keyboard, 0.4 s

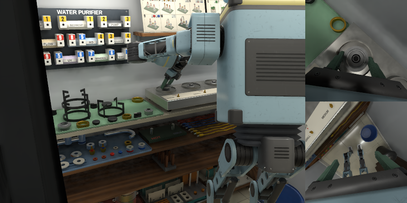R 549 234 1307, 0 100 0, 100 0 -2, 110. L 84 406 1480, -42 87 27, 54 0 84, 71. Base. Camera 1287, 0 33 95, 100 -1 0

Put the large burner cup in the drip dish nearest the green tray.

L> d1 f2 x7
